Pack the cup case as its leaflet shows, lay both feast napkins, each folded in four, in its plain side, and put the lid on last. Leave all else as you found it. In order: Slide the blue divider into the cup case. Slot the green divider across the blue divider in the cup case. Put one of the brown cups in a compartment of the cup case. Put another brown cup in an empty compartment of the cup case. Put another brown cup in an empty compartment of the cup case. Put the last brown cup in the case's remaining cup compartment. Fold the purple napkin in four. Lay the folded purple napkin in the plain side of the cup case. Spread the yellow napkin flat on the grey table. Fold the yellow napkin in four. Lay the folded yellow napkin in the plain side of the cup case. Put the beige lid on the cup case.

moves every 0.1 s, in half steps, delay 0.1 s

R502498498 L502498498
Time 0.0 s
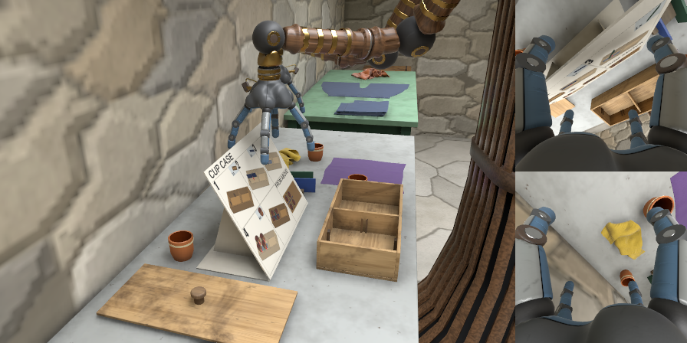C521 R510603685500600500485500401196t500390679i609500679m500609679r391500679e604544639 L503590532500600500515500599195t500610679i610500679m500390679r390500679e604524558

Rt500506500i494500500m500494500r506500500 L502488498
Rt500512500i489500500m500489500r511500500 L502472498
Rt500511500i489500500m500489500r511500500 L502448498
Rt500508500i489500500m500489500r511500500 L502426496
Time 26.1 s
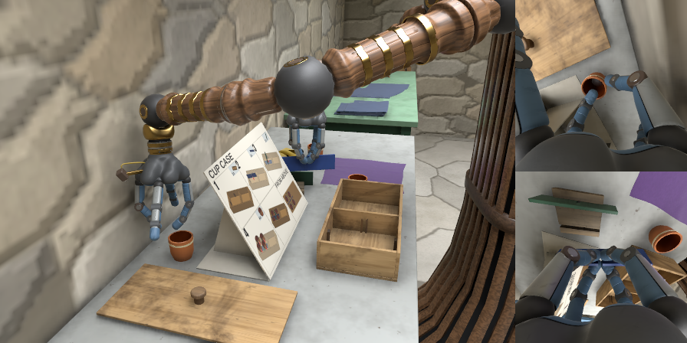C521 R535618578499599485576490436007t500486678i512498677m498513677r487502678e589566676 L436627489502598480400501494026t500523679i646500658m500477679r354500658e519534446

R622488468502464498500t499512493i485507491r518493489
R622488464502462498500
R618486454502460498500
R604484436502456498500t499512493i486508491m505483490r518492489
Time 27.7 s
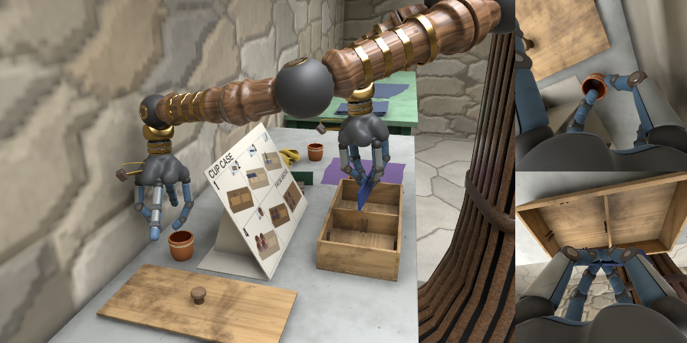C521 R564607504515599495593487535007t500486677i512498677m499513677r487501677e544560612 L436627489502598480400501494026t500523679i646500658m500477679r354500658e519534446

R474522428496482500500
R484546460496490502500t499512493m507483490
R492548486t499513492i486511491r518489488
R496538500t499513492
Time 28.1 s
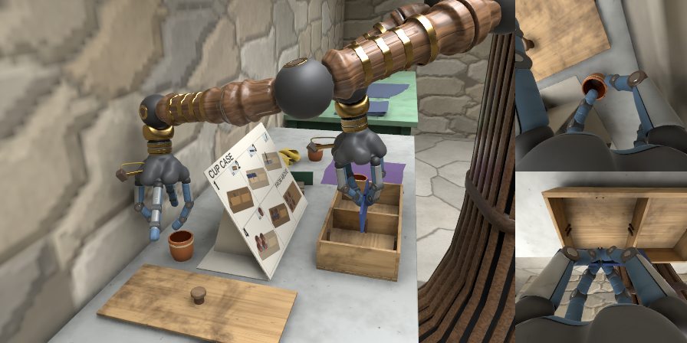C521 R559614490517598496587486547007t500486677i512498677m499513677r487501678e542557596 L436627489502598480400501494026t500523679i646500658m500477679r354500658e519534446

R498520506t499513492
R500506504t499513492
Rt499513492
Rt499513492
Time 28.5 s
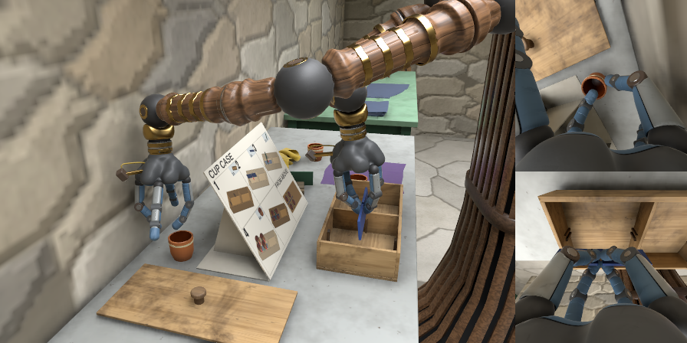C521 R559617490517598495588487546007t500486677i512499677m499513678r487501678e543559597 L436627489502598480400501494026t500523679i646500658m500477679r354500658e519534446

R502498502t499513492m508483489
Rt499513492
R502498504t499513492
Rt498513492
Rt498513492
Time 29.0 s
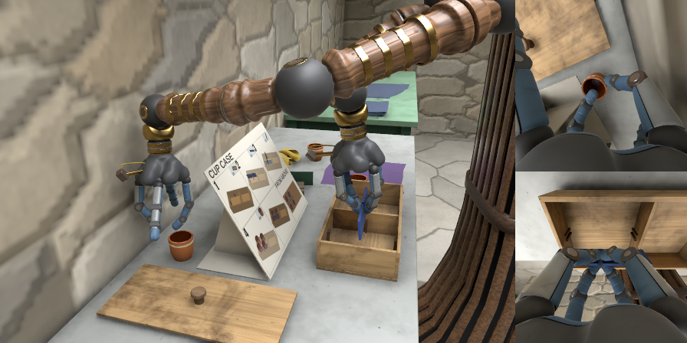C521 R559617490517598495588488546007t500486677i512498677m499513678r487501678e543559597 L436627489502598480400501494026t500523679i646500658m500477679r354500658e519534446

Rt498513492
Rt498513492
Rt498513492
R504500502504500506500t498513492
R506502500510500516500t498513492
R506506498514500516500t498513492m509483489
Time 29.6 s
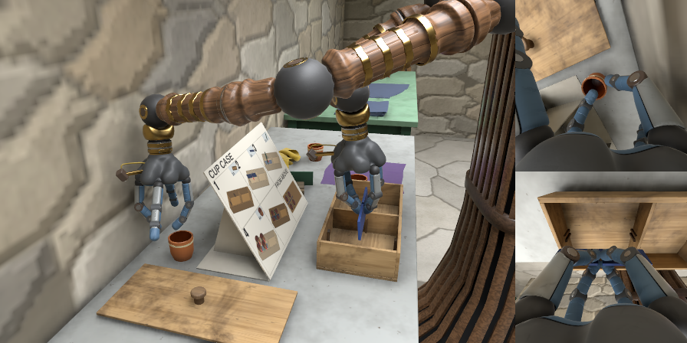C521 R559618491513599497588489546007t500486677i512498677m499513678r487501678e543559596 L436627489502598480400501494026t500523679i646500658m500477679r354500658e519534446

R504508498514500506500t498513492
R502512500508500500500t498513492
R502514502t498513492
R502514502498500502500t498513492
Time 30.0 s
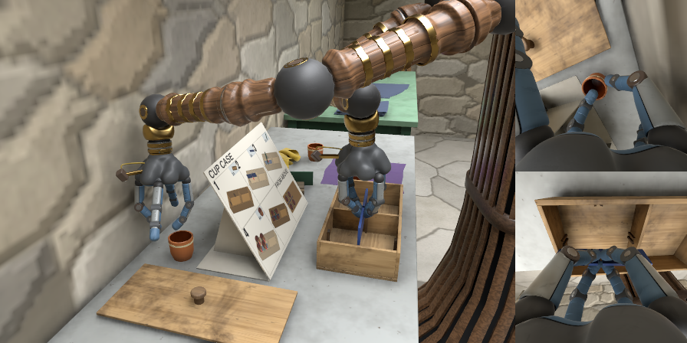C521 R559620490509599505589490545007t500486677i512498677m499513678r487501677e542557590 L436627489502598480400501494026t500523679i646500658m500477679r354500658e519534446

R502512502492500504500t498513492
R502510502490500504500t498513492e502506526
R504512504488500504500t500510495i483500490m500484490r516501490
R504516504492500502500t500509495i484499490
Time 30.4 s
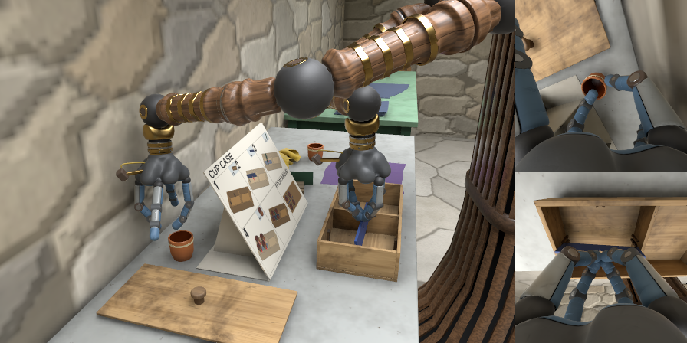C521 R559623490506600500589494546002t500489676i511501676m501510676r490498676e543558593 L436627489502598480400501494026t500523679i646500658m500477679r354500658e519534446

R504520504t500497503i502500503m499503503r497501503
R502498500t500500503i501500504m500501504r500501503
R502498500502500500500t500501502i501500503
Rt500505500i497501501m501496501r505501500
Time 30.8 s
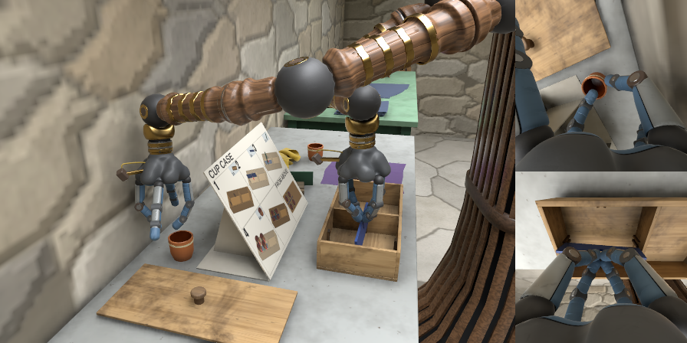C521 R559623490506600497589496546006t500487679i511500679m499513679r487500679e543559595 L436627489502598480400501494026t500523679i646500658m500477679r354500658e519534446

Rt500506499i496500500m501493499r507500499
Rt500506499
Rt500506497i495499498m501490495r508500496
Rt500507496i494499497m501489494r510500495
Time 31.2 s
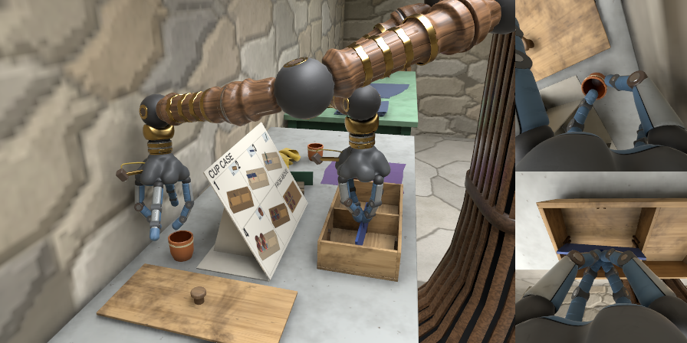C521 R559623490506600498589495546004t500489681i510501679m499513682r488500681e543559595 L436627489502598480400501494026t500523679i646500658m500477679r354500658e519534446

hold
Rt500506497i495500497m500490495
hold
Rr509500495
Rt500505497i496500498m500491495r508500496
R502502500t500498498i502500499m500498497r501500497
Rt500490499i511499500m499508498r492500498
R502500502t500485501i514499500m499512498r488501498
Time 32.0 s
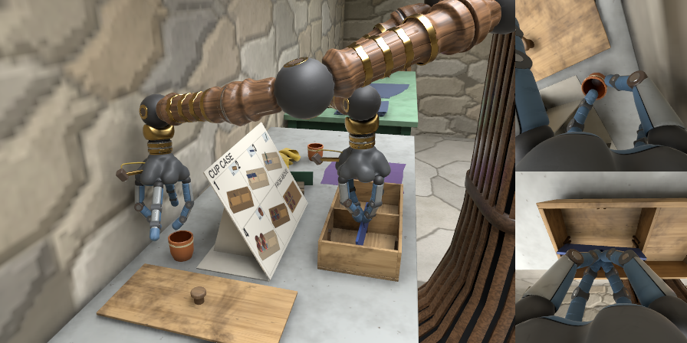C521 R559623490506600498589495546005t500488680i510501679m499513681r489500681e543559594 L436627489502598480400501494026t500523679i646500658m500477679r354500658e519534446

Rt500490500i514500501
R504498502i507500501m500507500
R504500502m501502500r497500501
hold
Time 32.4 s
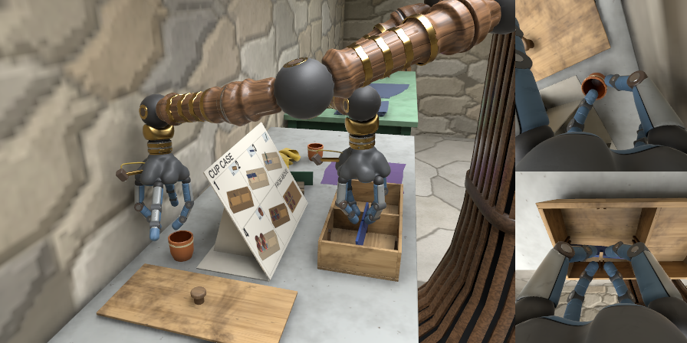C521 R559623490506600498589495546028t500476679i524500679m498524679r477501679e543559595 L436627489502598480400501494026t500523679i646500658m500477679r354500658e519534446

Rt500501500i499500500r500499500
R502500500
Rm501499500
R502500502
R502500502
R502504502
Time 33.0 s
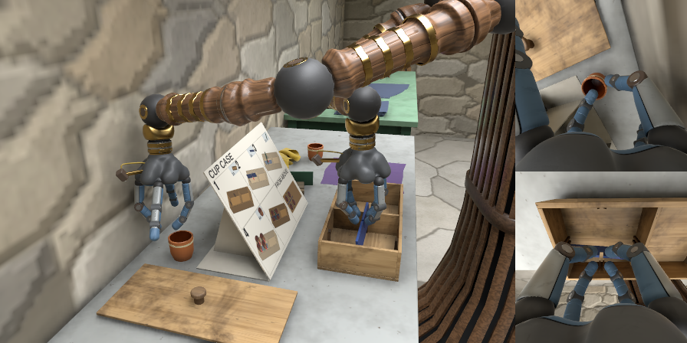C521 R559624490506600498589495546027t500477679i523500679m500523679r477500679e543559595 L436627489502598480400501494026t500523679i646500658m500477679r354500658e519534446

R502504502
R502502502
R504502502
R504504502
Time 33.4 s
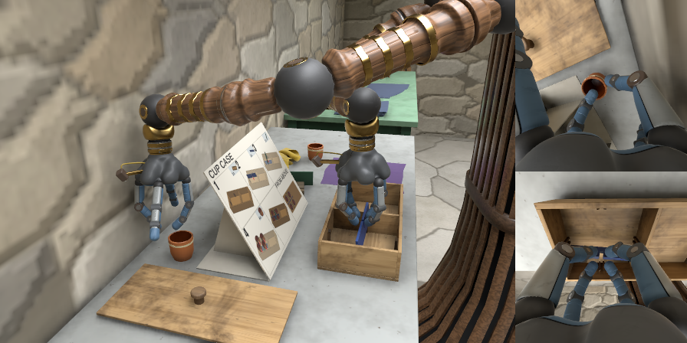C521 R559624490506600498589495546026t500477679i523500679m500523679r477500679e543560595 L436627489502598480400501494026t500523679i646500658m500477679r354500658e519534446

hold
hold
R504508502
R504516502
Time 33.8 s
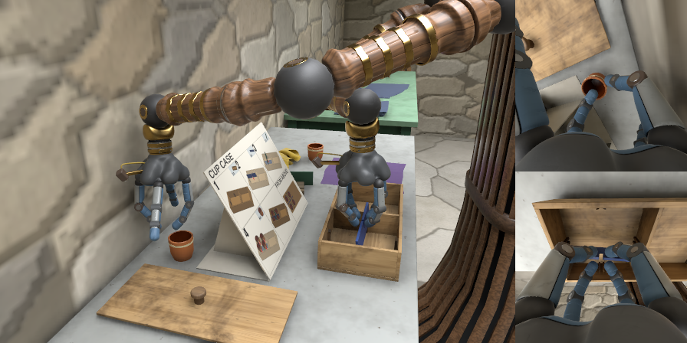C521 R559625490506600498589495546026t500477679i523500679m500523679r477500679e544560595 L436627489502598480400501494026t500523679i646500658m500477679r354500658e519534446

R504518502
R506518502
hold
hold
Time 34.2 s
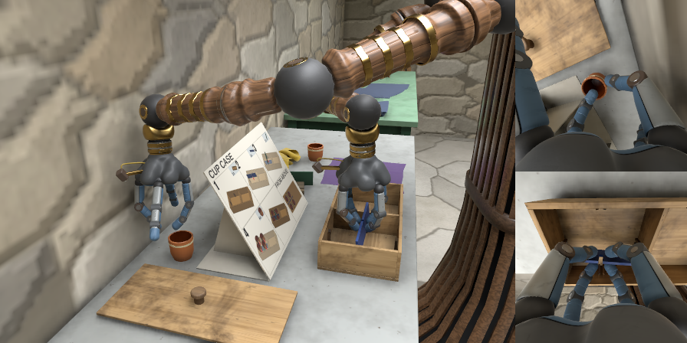C521 R559629490506600498589495546026t500477679i523500679m500523679r477500679e545562595 L436627489502598480400501494026t500523679i646500658m500477679r354500658e519534446

hold
Rt500505500i495500500m500495500r505500500
hold
R502500502t500505500i495500500m500495500r505500500
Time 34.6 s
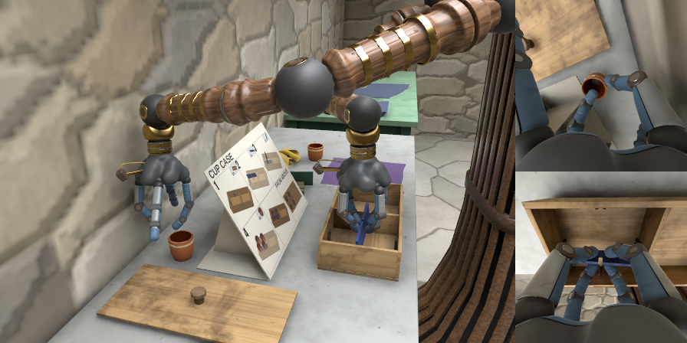C521 R560629490506600498589495546022t500480679i521500679m500521679r479500679e545562595 L436627489502598480400501494026t500523679i646500658m500477679r354500658e519534446

Rt500505500i495500500m500494500r505500500
Rt500506500i495500500m500495500r505500500
R502498502t500500499i495500500m500499500r506500500
Rt500499499r501500500
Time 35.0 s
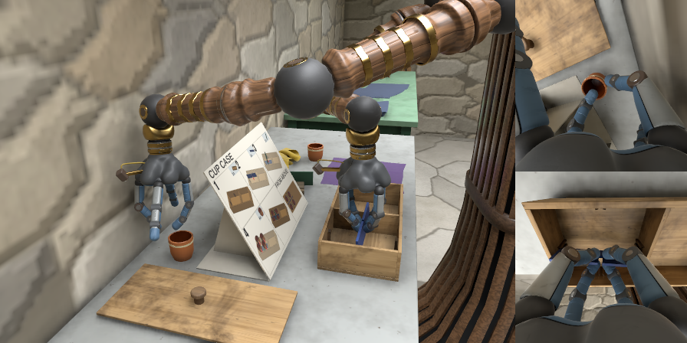C521 R559630490506600498589495546013t500484680i516500679m499517680r484500680e545562595 L436627489502598480400501494026t500523679i646500658m500477679r354500658e519534446

Rt500508496i492500495m501490494r508499495
Rt500514494i485500491m501482490r515499490
Rt500517492i480501487m501477487r521499487
Rt500512493i486502491m502482490r517498489
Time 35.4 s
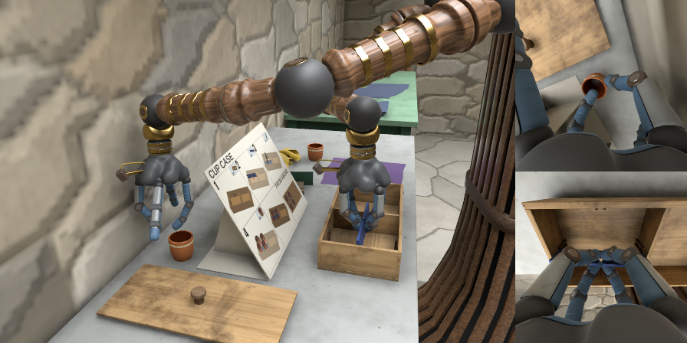C521 R559630490506600498589495546008t500486679i512499678m498514678r486502678e545562595 L436627489502598480400501494026t500523679i646500658m500477679r354500658e519534446

Rt500513492i485502490m504481489r519497488
Ri484503490m504480488r520497487
hold
Rr520496487
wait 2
R502490502498498504500
R502484502498496510500i485504490m505481488
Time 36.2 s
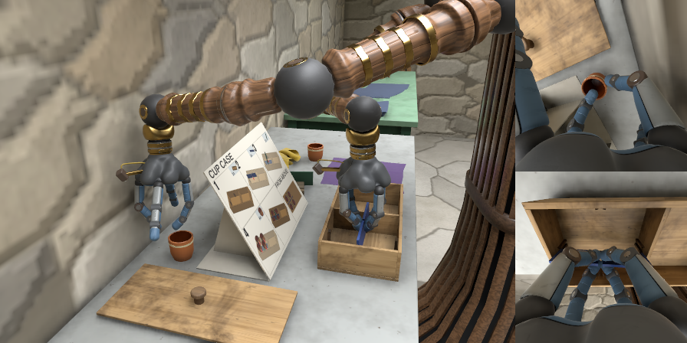C521 R559629490506600498589496546007t500487678i512499677m498513678r487502678e545562595 L436627489502598480400501494026t500523679i646500658m500477679r354500658e519534446

R504484504496494512500t499511494i488505493m505484491r517495490
R504488502496494512500t499509495i491505494m505487493r514494492
Rt499509495
Rt499509495i490506494
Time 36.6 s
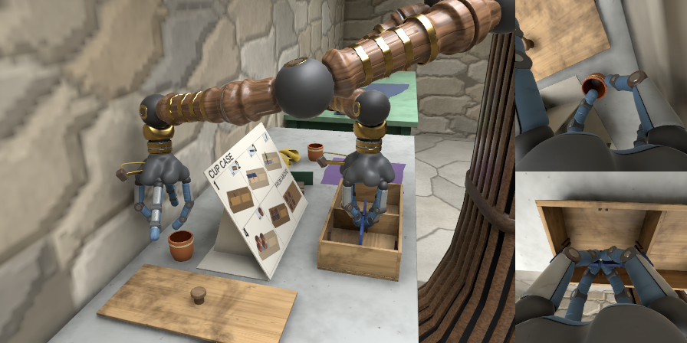C521 R559627491498600495587504549007t500487678i512499677m498513678r486502678e544560596 L436627489502598480400501494026t500523679i646500658m500477679r354500658e519534446

Rt499509495
R502498502500500502500
hold
Rt499509495i490507494m505487493r515493491
hold
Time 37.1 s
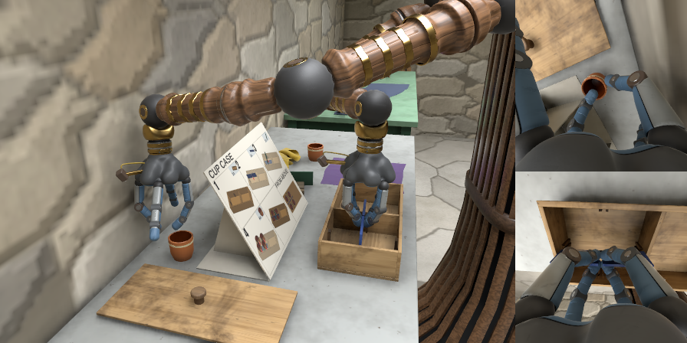C521 R559627491497600496587505549007t500487678i512499677m498513678r486502678e544560596 L436627489502598480400501494026t500523679i646500658m500477679r354500658e519534446

R504502502500502498500
R504504500500506498500
R502508500t499509495i490508494m506486492r515492491
R502514502
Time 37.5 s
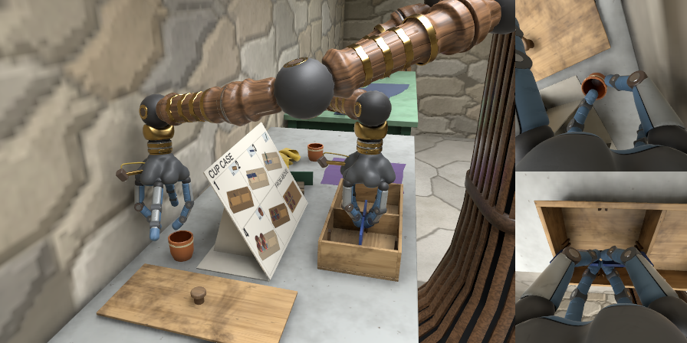C521 R559627490498600496588504547007t500487678i513499677m498514678r487502678e544561596 L436627489502598480400501494026t500523679i646500658m500477679r354500658e519534446

R502520502
R502524500t499509495r515491491
R502530500t499509495
R502534500t499509495
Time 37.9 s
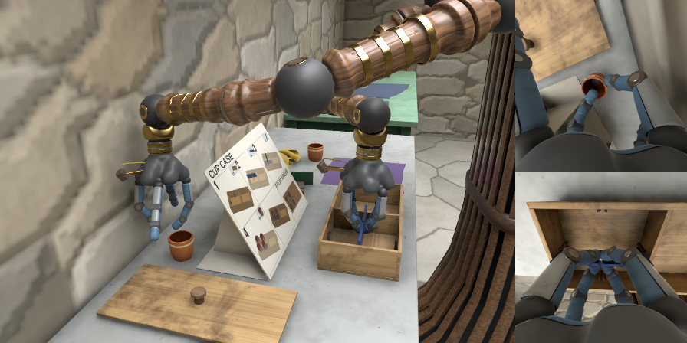C521 R559632490498600496588504547007t500487678i513499677m498514678r487502678e545562596 L436627489502598480400501494026t500523679i646500658m500477679r354500658e519534446

R502534502t499509495
R502530502t499509495m507486492
R502516500t499509495
R502504502t499509495
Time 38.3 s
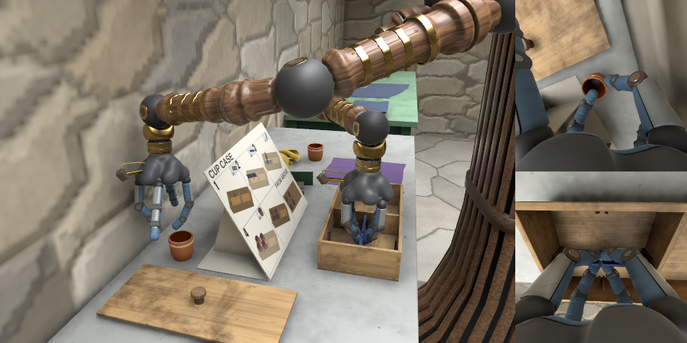C521 R559638490498600496588504547007t500487678i513499677m498514678r487501678e547565596 L436627489502598480400501494026t500523679i646500658m500477679r354500658e519534446

Rt498511494i488509493m507485491r517491489
Rt498512493i486509492m507483490r519490488
R502498502t498513492i484509490m507481488r520490486
Rt498513492
Rt498513492
Rt498513492i485510490r520490487
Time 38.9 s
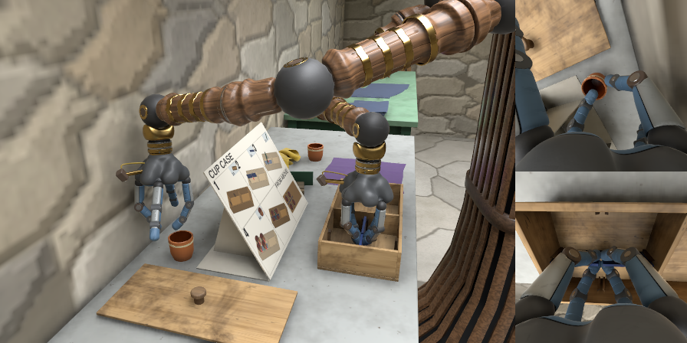C521 R559640490498600496588504547007t500487678i512499677m498513678r487501678e547565596 L436627489502598480400501494026t500523679i646500658m500477679r354500658e519534446

Rt499511494i487507492m504484491r518492489
Rt499505497i494504497m503493496r507496496
Rt500499500i501500500m500501500r499500500
Rt500499500
Rt500498500i502500500m501501500r499499500
Rt500498500i502501500m501502500r498499500
Rt500497499i504501499m501503499r497499499
Rt500497499i504501500m501503499r497499499
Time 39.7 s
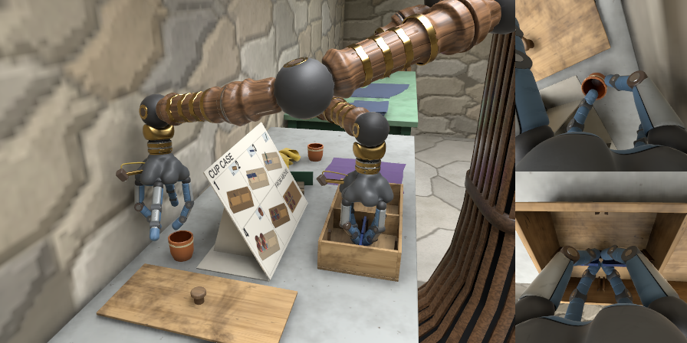C521 R559639490498600496588504547012t500484679i515498678m498516679r484502679e547565596 L436627489502598480400501494026t500523679i646500658m500477679r354500658e519534446

Ri502500500
Rt500499501i501500501m501501501
Rt500499501i501500501m501501501r499499501
Ri501501501
Ri501501501
hold
Ri501500500m501501500
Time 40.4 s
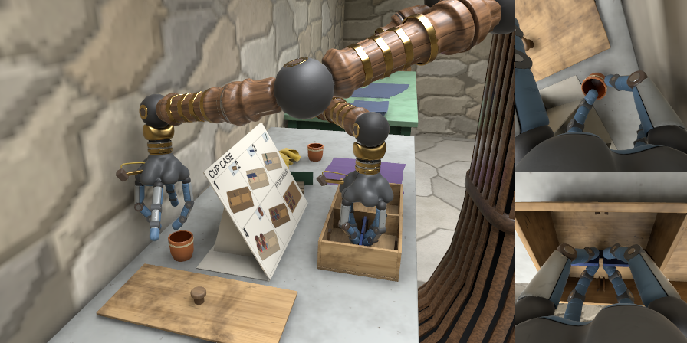C521 R559639490498600496588504547019t500481679i519500678m499519679r481500678e547565596 L436627489502598480400501494026t500523679i646500658m500477679r354500658e519534446

hold
R502488500
R502472502
R500442510498504498500
R496418520498508498500t500498500i502500500m500502500r498500500
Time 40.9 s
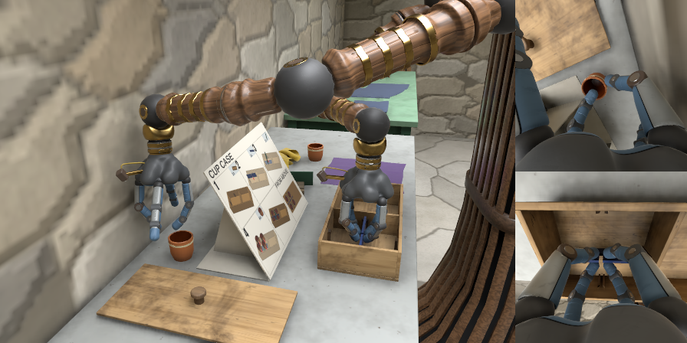C521 R559635491498600496588504546020t500481679i520500678m500520679r481500678e546564596 L436627489502598480400501494026t500523679i646500658m500477679r354500658e519534446

R486428554500520496500t500493500i507500500m500507500r493500500
R476456592502534494500t500493500
R470480618502542492500
R466492626502546490500
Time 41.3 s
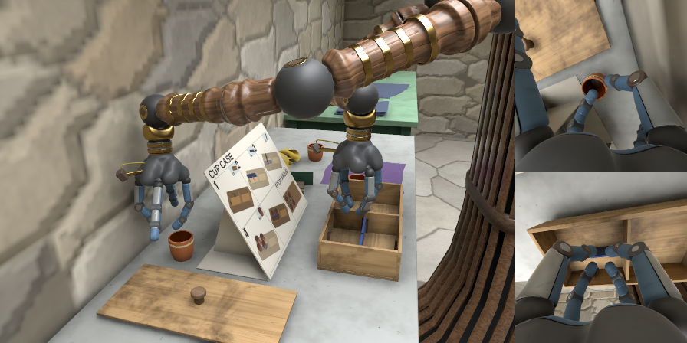C521 R555622505500600495596501529032t500474679i525500678m500525678r475500678e546562608 L436627489502598480400501494026t500523679i646500658m500477679r354500658e519534446

R466498626504546490500
R466500624506546490500
R466498624506546492500e534484610
R466498624506546492500e528464612
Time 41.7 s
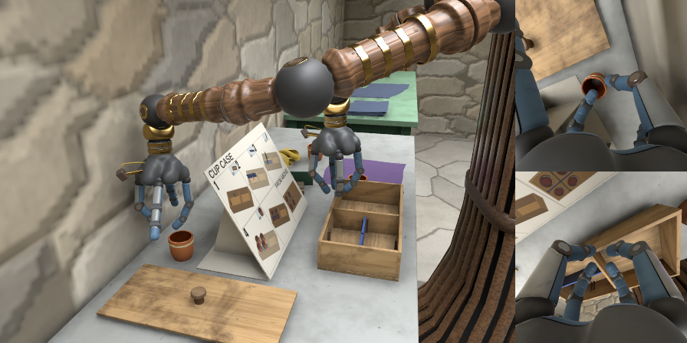C521 R548622529505600495600495499034t500473679i526500678m500527679r474500679e555567634 L436627489502598480400501494026t500523679i646500658m500477679r354500658e519534446

R466498626506546492500e540472604
R466500626506546490500
R466498626508546490500
R466498624508546492500
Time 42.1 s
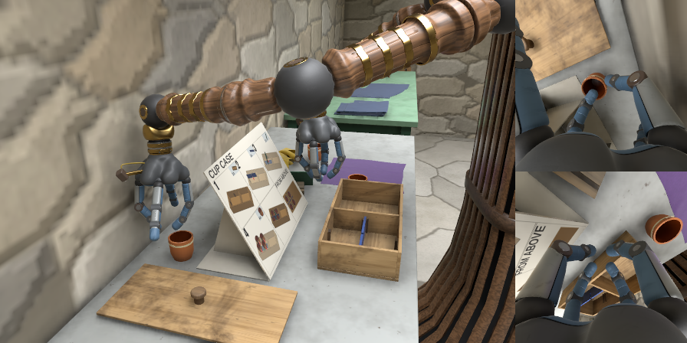C521 R541622555510599496593490464034t500473679i526500678m500527679r474500679e565562657 L436627489502598480400501494026t500523679i646500658m500477679r354500658e519534446

R466498624508546492500
R466498622510546492500
R470508610510540492500e530462556
R474522594508534494500e518456548
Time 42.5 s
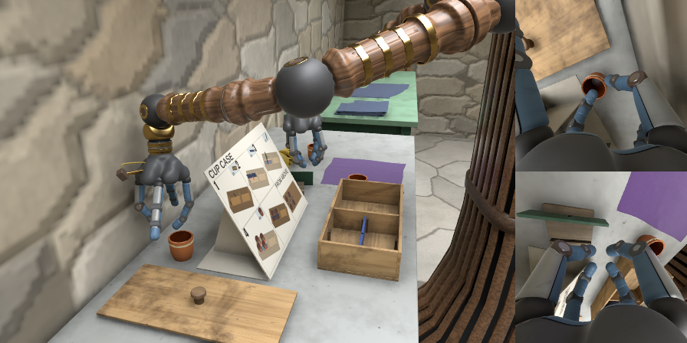C521 R533622586515599497571487431034t500473679i526500678m500527679r474500679e579561672 L436627489502598480400501494026t500523679i646500658m500477679r354500658e519534446

R484530560506522498500
R496534520
R502524500502500500500
hold
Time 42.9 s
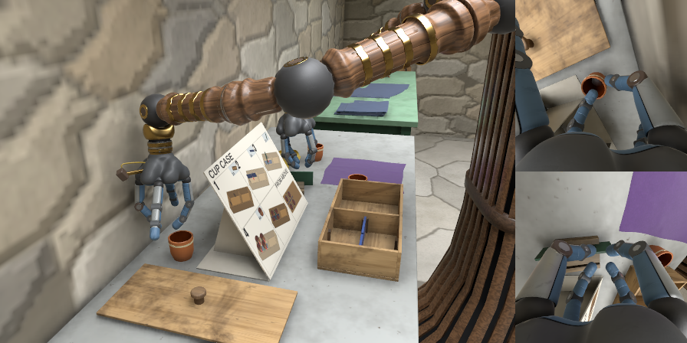C521 R530628596517598497561487422034t500473679i526500678m500527679r474500679e583557679 L436627490502598480400501494026t500523679i646500658m500477679r354500658e519534446

hold
hold
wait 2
R502498498
R502498496
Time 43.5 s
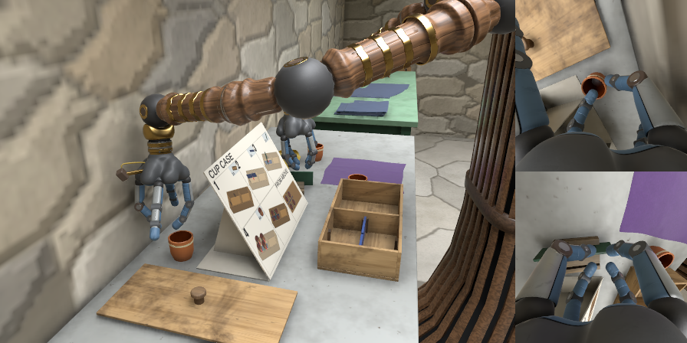C521 R530629596517598498561488422034t500473679i526500678m500527679r474500679e583557679 L436627490502598480400501494026t500523679i646500658m500477679r354500658e519534446

hold
hold
R502500500
hold
R502502500
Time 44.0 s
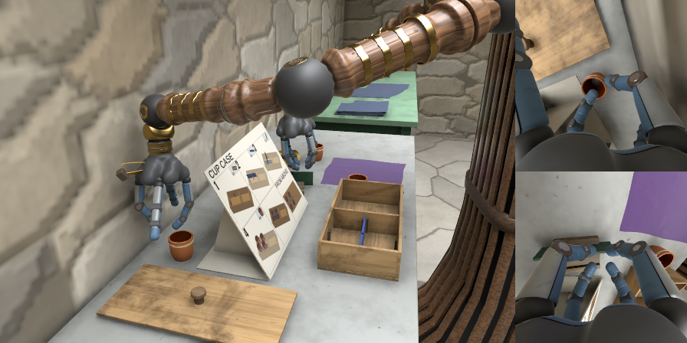C521 R530629596517598498561488422034t500473679i526500678m500527679r474500679e583557678 L436627489502598480400501494026t500523679i646500658m500477679r354500658e519534446

R500512500500498500500
R500522500500496500500
R500534500500496500500
R502538500
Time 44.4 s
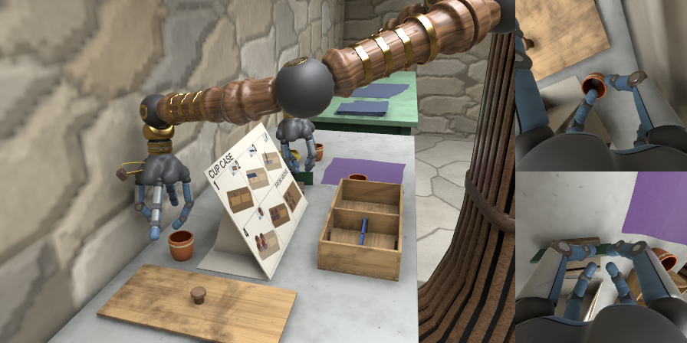C521 R529633596518598498563488423034t500473679i526500678m500527679r474500679e583558678 L436627489502598480400501494026t500523679i646500658m500477679r354500658e519534446

R502530500
R502520500
hold
hold
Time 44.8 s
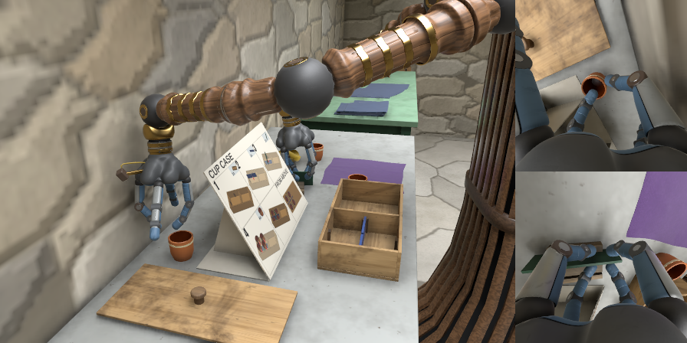C521 R529638596518598499563488424034t500473679i526500678m500527679r474500679e584560677 L436627489502598480400501494026t500523679i646500658m500477679r354500658e519534446

R502498500t500501500i499500500m500499500r501500500
Rt500505500i496500500m500496500r504500500
hold
Rt500505500i496500500m500495500r504500500
Rt500505500i496500500m500495500r505500500
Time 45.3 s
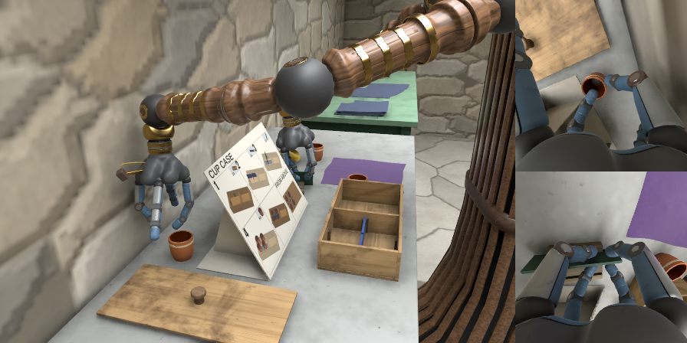C521 R529639596517598498563488424027t500477679i524500679m500524679r476500679e584561677 L436627489502598480400501494026t500523679i646500658m500477679r354500658e519534446

Rt500505500i496500500m500495500
Rt500505500i495500500m500495500r505500500
Rt500505500i495500500m500495500r505500500
Rt500505500i495500500m500495500r505500500
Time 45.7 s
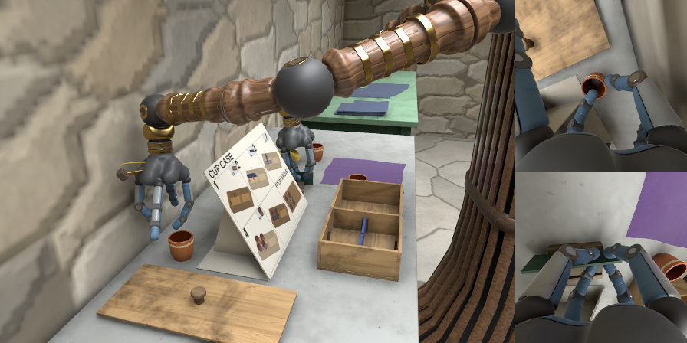C521 R529639596517598498563488424016t500483679i519500679m500519679r481500679e584561677 L436627489502598480400501494026t500523679i646500658m500477679r354500658e519534446

Rt500500499i495500500m500499500r505500500
Rt500499499i495500500r500499499
Rt500504498i497500498m500494497r505499497
Rt500510496i490501493m500487493r512499493
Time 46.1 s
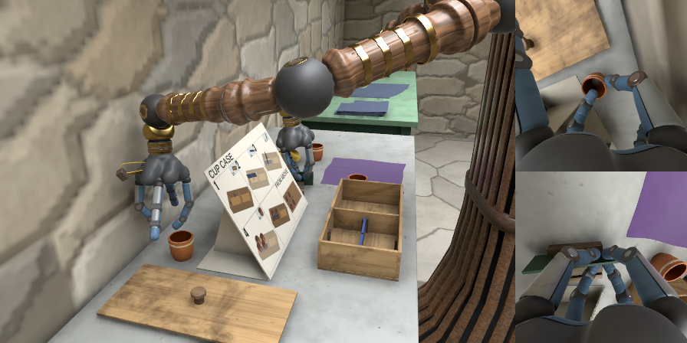C521 R529639596517598498563488424014t500484679i515499680m500517680r484501680e584560677 L436627489502598480400501494026t500523679i646500658m500477679r354500658e519534446

Rt500515493i484501489m501480489r519499489
Rt500515492i482501489m502479488r521498488
Rr520497488
Ri484502490
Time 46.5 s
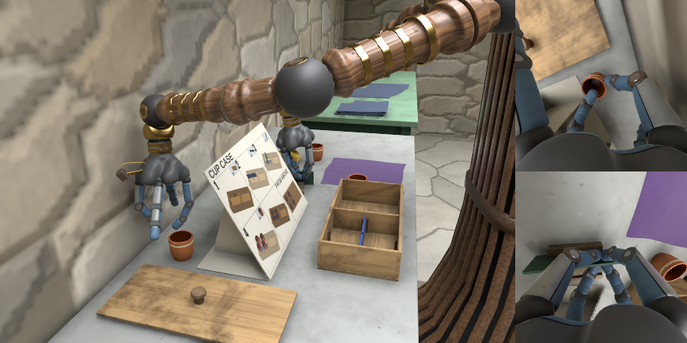C521 R529639596517598499563488423006t500488678i512499677m498514678r486502678e584561677 L436627489502598480400501494026t500523679i646500658m500477679r354500658e519534446

R502498500500498500500m504481488
hold
hold
R502482498i485503491r520496488
R504462498
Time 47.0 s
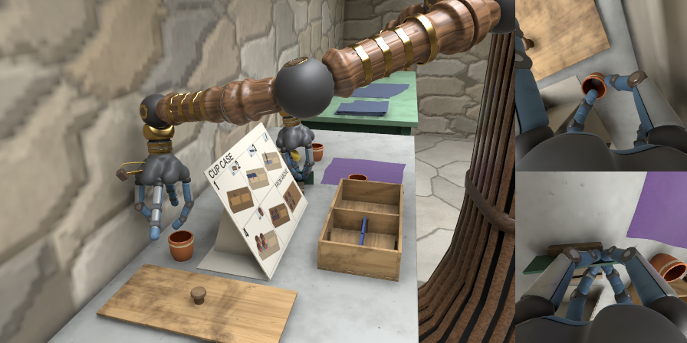C521 R529639596517598499564488424006t500488678i512499677m498513678r486502678e584560677 L436627489502598480400501494026t500523679i646500658m500477679r354500658e519534446

R518440488500502500500
R536424474r520495488
R562426454500504500500e482476504
R586436436500506500500e470464502
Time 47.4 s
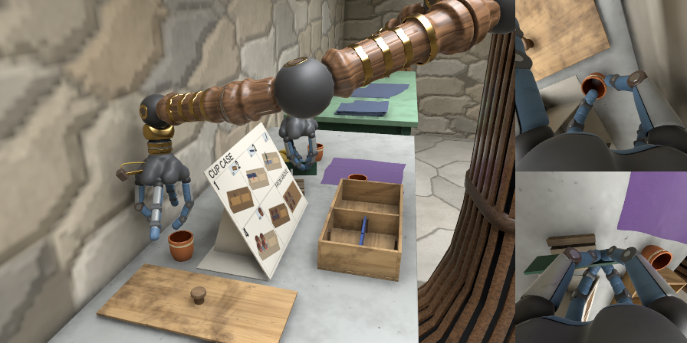C521 R533627593517599498563488423006t500488678i512499677m498513678r486502678e583558678 L436627489502598480400501494026t500523679i646500658m500477679r354500658e519534446

R596442430500506500500e468476492
R596442428500506498500t499513492i485504491m505481489r520494488e454466486
R594444424500506498500e444472472
R590448420500506498500e432472458
